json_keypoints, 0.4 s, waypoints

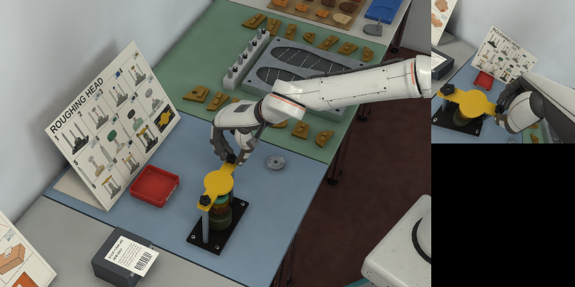R 577 242 206, -1 0 -100, 100 10 -1, 20, tips 22 46 176, 34 88 178, 9 85 177, -14 60 80, -31 59 72. Base. Camera -93 1006 1350, 47 -49 -73, -72 -69 0
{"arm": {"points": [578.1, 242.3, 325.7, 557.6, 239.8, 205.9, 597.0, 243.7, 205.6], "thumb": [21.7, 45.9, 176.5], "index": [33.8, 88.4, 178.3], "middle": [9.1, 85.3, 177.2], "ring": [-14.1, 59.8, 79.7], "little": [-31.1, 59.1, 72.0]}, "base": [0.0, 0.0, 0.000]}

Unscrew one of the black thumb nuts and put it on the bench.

{"arm": {"points": [576.7, 242.7, 325.7, 564.3, 238.0, 205.8, 587.6, 248.4, 205.7], "thumb": [23.3, 60.4, 172.5], "index": [32.6, 79.2, 176.1], "middle": [9.1, 80.1, 175.0], "ring": [-14.2, 61.5, 78.9], "little": [-30.5, 59.1, 71.8]}, "base": [0.0, 0.2, 0.000]}
